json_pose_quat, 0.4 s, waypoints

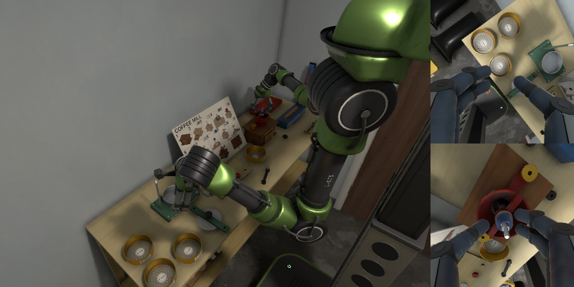R 620 -436 985, -4 -3 -100, -77 -64 5, 34, tips 0 -26 145, 12 25 147, -12 25 147. L 401 396 1157, 26 15 -95, 75 -65 10, 30, tips 0 24 146, 12 -23 147, -12 -23 147. Base. Camera -14 707 1765, 51 -59 -62, -76 -65 -1
{"right": {"position": [0.620, -0.436, 0.985], "rotation": [0.021, 0.905, -0.425, -0.011], "gripper": 0.034, "thumb": [0.000, -0.026, 0.145], "index": [0.012, 0.025, 0.147], "middle": [-0.012, 0.025, 0.147]}, "left": {"position": [0.401, 0.396, 1.157], "rotation": [0.012, -0.896, -0.418, -0.150], "gripper": 0.030, "thumb": [0.000, 0.024, 0.146], "index": [0.012, -0.023, 0.147], "middle": [-0.012, -0.023, 0.147]}, "base": [0.000, 0.000, 0.000]}

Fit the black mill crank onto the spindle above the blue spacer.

{"right": {"position": [0.615, -0.429, 1.021], "rotation": [0.019, 0.904, -0.427, 0.004], "index": [0.012, 0.025, 0.146], "middle": [-0.012, 0.025, 0.146]}, "left": {"position": [0.401, 0.395, 1.157], "thumb": [0.000, 0.025, 0.146], "index": [0.012, -0.023, 0.146]}}
